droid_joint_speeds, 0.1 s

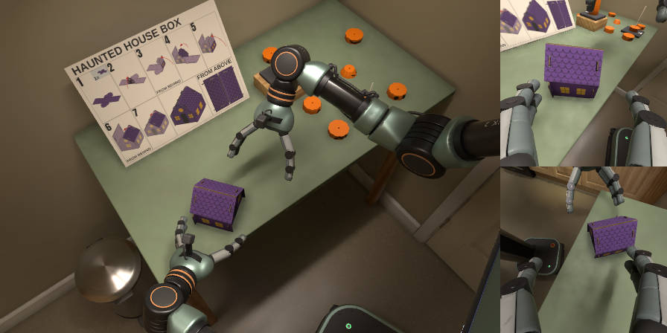R joints 25 9 78 48 -105 2, 536 -161 157, -6 61 -79, 100 10 0, 126, tips 0 -72 145, 12 71 147, -12 71 146. L joints 17 -3 66 57 -72 6, 556 21 83, 23 -83 -51, -95 -29 5, 126, tips 0 73 146, 12 -72 147, -12 -72 147. Torso joints 882. Base. Camera 274 220 931, 31 -40 -86, -84 -55 -4

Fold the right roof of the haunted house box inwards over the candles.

[-0.09, 0.27, 0.17, 0.28, -0.08, 0.06, 0.00, 0.000, 0.000, 0.000, 0.000, 0.000, 0.000, 0.000, 0.000, 0.000, -0.24, 0.06, 0.65, -0.02, -0.25, 0.35, 0.00, 0.000, 0.000, 0.000, 0.000, 0.000, 0.000, 0.000, 0.000, 0.000, -0.001, 0.000, 0.000, 0.00]
